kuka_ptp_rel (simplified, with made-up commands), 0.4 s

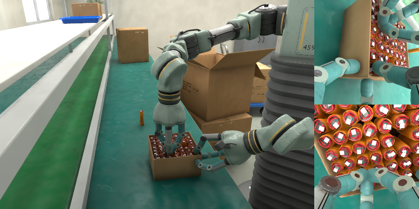R joints 74 36 -77 66 -137 107 84, 607 -298 837, 0 0 -100, -1 100 0, 0, tips 0 -6 147, 6 4 147, -6 4 146. L joints 55 -1 -66 57 -104 51 -66, 563 -218 817, 9 -84 -53, 5 -53 85, 21, tips 0 17 146, 17 -9 146, -16 -9 146. Torso joints 345. Camera 1112 43 1223, -74 -56 -37, -60 80 -2

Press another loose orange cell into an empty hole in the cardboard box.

R: PTP_REL {A1 1.71, A2 2.49, A3 -0.38, A4 3.38, A5 0.41, A6 2.18, A7 -0.11}
R: GRIP(17.2)
R: SET_thumb({thumb_x 0.0, thumb_y -27.4, thumb_z 6.2})
R: SET_index({index_x 28.8, index_y 16.4, index_z 9.4})
R: SET_middle({middle_x -27.9, middle_y 15.9, middle_z 8.8})
L: PTP_REL {A1 -0.01, A2 0.04, A3 -0.03, A4 0.13, A5 -0.07, A6 -0.03, A7 0.13}
L: GRIP(5.9)
